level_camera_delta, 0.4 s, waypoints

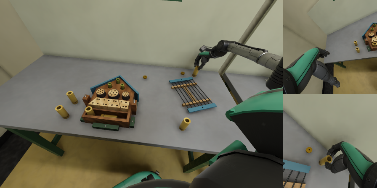R 404 426 650, -1 100 1, -6 -1 100, 23, tips 16 30 124, 23 67 125, 6 67 125, -10 41 57, -21 40 52. L -464 108 90, 0 100 0, 32 0 -95, 96, tips 15 12 123, 21 -106 124, 4 -106 125, -13 -107 122, -28 -104 102. Base. Head -28 43. Camera 504, 3 74 67, 100 -4 0

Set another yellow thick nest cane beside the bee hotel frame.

R500459500500500500485t501511497i499494499m500494498r499501499l500501499 B500500500
